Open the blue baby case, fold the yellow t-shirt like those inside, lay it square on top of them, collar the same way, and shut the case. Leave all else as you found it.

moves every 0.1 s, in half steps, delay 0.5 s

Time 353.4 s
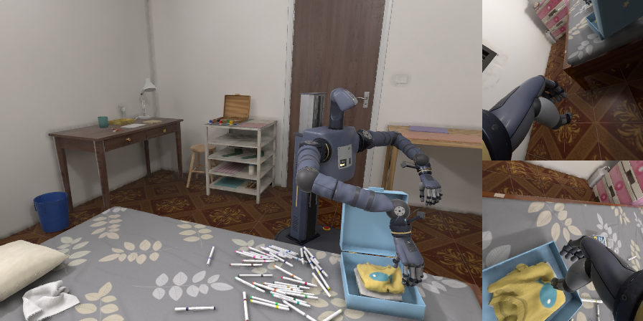C516 R641666474489597524537526411057t515511625i521583626m504583625r487583621l472586609e564597516 L736658603499600491502509600034t515477624i521429625m504428625r487428622l472426609e740598710

R512502526502470501500t500496500i500504500r500504500l500504499e500498500
R509502524502470501500t500495500i500505500m500505500r500505500l500506498
R509500524502472501500t500495500i500504500m500504500r500504500
R507500522502472501500t500495500i500505500m500505500r500505500l500505498
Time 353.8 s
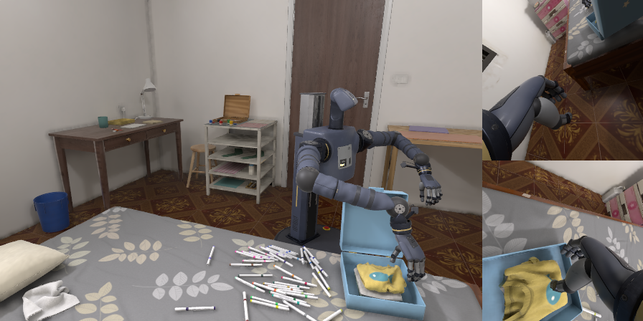C516 R644666480483596521555527421067t515506625i521588626m504588625r487589621l472590609e564597516 L736658603499600491502509600034t515477624i521429625m504428625r487428622l472426609e740598710

R506502521502470501500t500495500i500504500m500505500r500505500l500504498
R503502518502470501500t500495500i500505500m500505500r500505500l500504498
R501502517503472500500t501496500i500504500m500505500r500504500l500503498
R499502513503472500500t501496500i500504500m500504500r500504500l499504498
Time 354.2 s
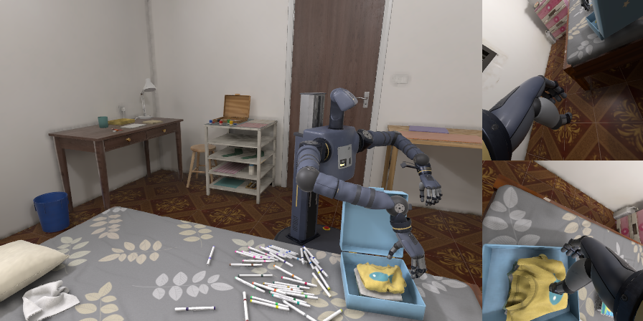C516 R646667486478596518571529435079t515500625i521594626m504594625r487594622l472595607e564597516 L736658603499600491502509600034t515477624i521429625m504428625r487428622l472426609e740598710

R498502511502470501500t500496499i500504499m500505500r500505500l499505497
R499500510502470501500t500496499i500503499r500505500l499506497
R498502509502472501500t500497499i500504499m501504500
R493510508500480500500
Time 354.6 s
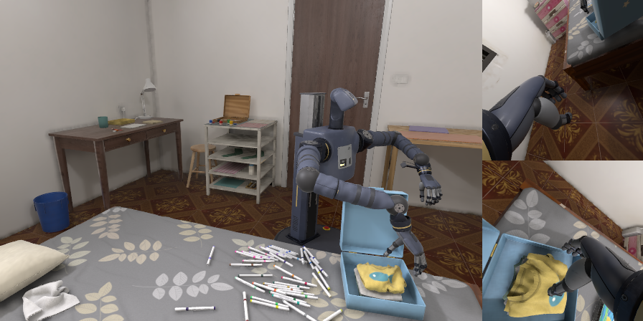C516 R647667490474595514583530453092t515493625i521600626m504600625r487600622l473598605e564598516 L736658603499600491502509600034t515477624i521429625m504428625r487428622l472426609e740598710

R492520506500488500500m500501500
R490534505501494498500e496508502
R492544503500498497500e496508502
R493538502
